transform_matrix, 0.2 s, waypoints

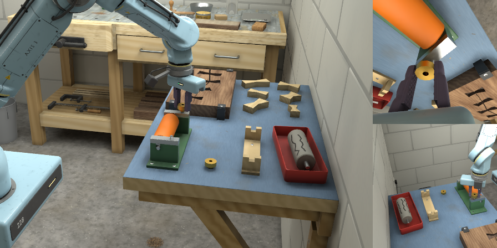R 501 298 93, 0 1 -100, -84 54 0, 27. Camera 683 -867 571, -12 90 -42, 99 15 3
matrix: -0.540 -0.842 0.003 0.501 -0.842 0.540 0.007 0.298 -0.007 0.001 -1.000 0.093; gripper: 0.027

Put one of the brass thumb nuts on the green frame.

matrix: -0.863 -0.505 -0.006 0.506 -0.505 0.863 0.008 0.302 0.001 0.010 -1.000 0.092; gripper: 0.000
